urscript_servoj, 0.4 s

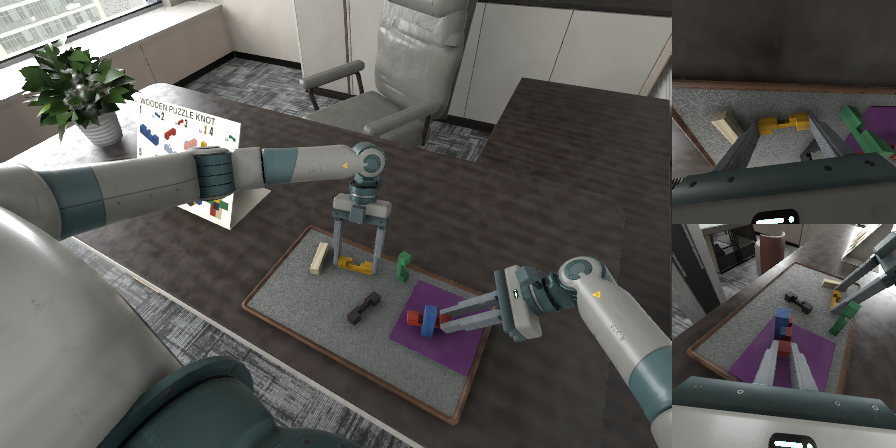R joints 44 49 -62 82 -65 76 -95, 520 -226 49, -29 72 -63, 93 37 0, 21. L joints 61 10 -76 61 -97 96 60, 581 24 23, -43 -8 -90, 20 -98 0, 87. Torso joints 778. Base. Camera 98 -269 746, 57 40 -72, 51 -86 -8
servoj([0.7690, 0.8519, -1.0903, 1.4313, -1.1381, 1.3284, -1.6662]) # right
rq_move(214) # right
servoj([1.0637, 0.1677, -1.3188, 1.0581, -1.6926, 1.6822, 1.0529]) # left
rq_move(82) # left
set_torso([0.778])
set_base([0.000, 0.000, 0.0000])

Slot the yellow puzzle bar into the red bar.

servoj([0.7690, 0.8522, -1.0925, 1.4345, -1.1441, 1.3249, -1.6630]) # right
rq_move(234) # right
servoj([1.0719, 0.1988, -1.3014, 1.1353, -1.6787, 1.6818, 1.0601]) # left
rq_move(102) # left
set_base([0.000, 0.000, 0.0002])
